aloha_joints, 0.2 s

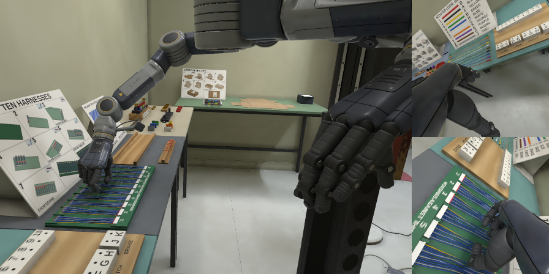R joints 31 75 -128 46 -24 37 93, 582 -184 24, 0 0 -100, 42 91 0, 20, tips 17 23 106, 17 71 108, 6 43 74, -10 40 66, -21 39 60. L joints -5 85 90 131 -54 -113 -118, 302 381 274, 0 0 -100, -100 0 0, 96, tips 15 12 123, 21 -106 124, 4 -106 125, -13 -107 122, -28 -104 102. Torso joints 653. Base. Camera 559 603 411, -33 -90 -28, -94 33 4
[-0.088, 1.490, 1.565, 2.283, -0.951, -1.978, -2.059, 1.00, 0.015, 0.012, 0.123, 0.021, -0.106, 0.124, 0.004, -0.106, 0.125, -0.013, -0.107, 0.122, -0.028, -0.104, 0.102, 0.536, 1.306, -2.239, 0.808, -0.419, 0.645, 1.628, 0.20, 0.017, 0.023, 0.106, 0.017, 0.071, 0.108, 0.006, 0.043, 0.074, -0.010, 0.040, 0.066, -0.021, 0.039, 0.060, 0.653, 0.000, 0.000, 0.000]

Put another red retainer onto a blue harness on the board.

[-0.088, 1.490, 1.565, 2.283, -0.951, -1.978, -2.059, 1.00, 0.015, 0.012, 0.123, 0.021, -0.106, 0.124, 0.004, -0.106, 0.125, -0.013, -0.107, 0.122, -0.028, -0.104, 0.102, 0.680, 1.357, -2.305, 1.014, -0.421, 0.474, 1.718, 0.21, 0.017, 0.023, 0.106, 0.017, 0.071, 0.108, 0.006, 0.043, 0.074, -0.010, 0.040, 0.066, -0.021, 0.039, 0.060, 0.653, 0.000, 0.000, 0.000]
